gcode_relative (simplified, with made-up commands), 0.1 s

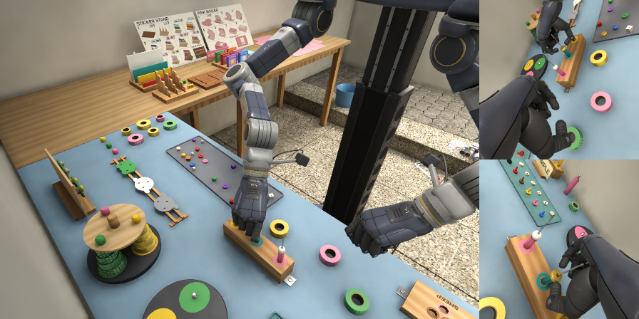R 587 67 884, 2 2 -100, 80 59 3, 13, tips 17 27 107, 18 66 108, 7 43 69, -10 40 61, -21 40 55. L 472 279 942, 1 -2 -100, -66 75 -2, 9, tips 17 -30 106, 18 -64 107, 6 -43 74, -10 -41 65, -21 -39 59. Base. Camera 907 356 1444, -53 -58 -62, -74 67 0

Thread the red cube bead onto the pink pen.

T1 G91 G1 X0.0 Y0.0 Z0.0 A0.0 B0.0 C0.0 S13.5
T1 M100 (ring) 0.1 0.8 1.7
T2 G91 G1 X0.0 Y0.0 Z0.0 A0.0 B0.0 C0.0 S9.3
T2 M100 (little) -0.3 -0.1 1.1
